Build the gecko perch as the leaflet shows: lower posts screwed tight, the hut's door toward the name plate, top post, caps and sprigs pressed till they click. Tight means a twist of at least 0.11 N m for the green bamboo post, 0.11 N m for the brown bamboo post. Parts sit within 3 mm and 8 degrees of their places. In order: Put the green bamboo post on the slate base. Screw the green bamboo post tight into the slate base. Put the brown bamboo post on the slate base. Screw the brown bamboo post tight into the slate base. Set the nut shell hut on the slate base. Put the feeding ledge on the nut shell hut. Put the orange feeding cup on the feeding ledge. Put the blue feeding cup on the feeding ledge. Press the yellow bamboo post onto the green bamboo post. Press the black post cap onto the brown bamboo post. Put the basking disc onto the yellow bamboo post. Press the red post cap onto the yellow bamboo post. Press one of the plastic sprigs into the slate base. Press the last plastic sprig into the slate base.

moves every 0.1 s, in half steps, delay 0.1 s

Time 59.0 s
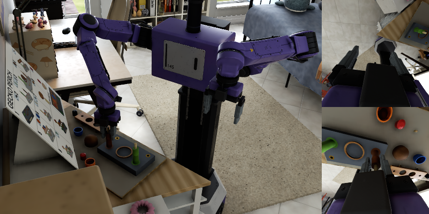C534 R453728530501600500401500513031e429634606 L555662481501600502414500551094e629616532

R503500503500360502500
R503500503500362500500e497556478
R503500503500362500500
R501502504500362500500e498560480
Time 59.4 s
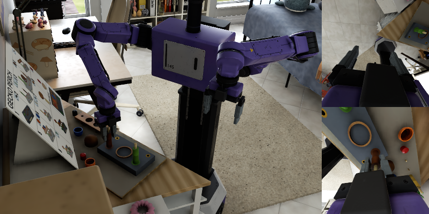C534 R453728530500600500423500437031e425640608 L555662481501600502414500551094e629615532

R501502504500362500500
R501502504500362500500e503558475
R501500504500362500500
R501500504500362500500
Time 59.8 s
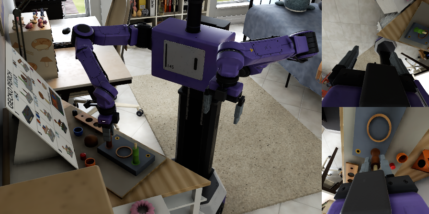C534 R453728530500600500493500400031e423646609 L555662481501600502414500551094e629616532

R501500504500362500500e509546474
R501502504498362500500
R503502503498360500500e508550478
R503502503498360500500
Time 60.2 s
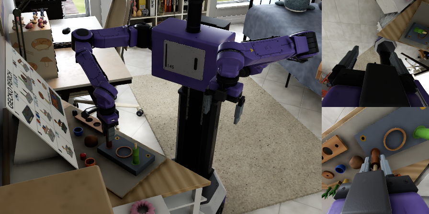C534 R453728530500600500567500426031e422652610 L555662481501600502414500551094e629616532

R503500503500368502500
R500500502500408502500e512532469
R500500502500458502481
R501502504500530500500
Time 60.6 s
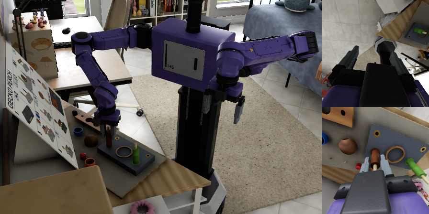C534 R453728530500600500599500486031e421656611 L555662481501600502414500551094e629616532

R501500504500586500500e516498468
R503500503500622500500
R503500503500636500500e519488463
R503500503500638500500
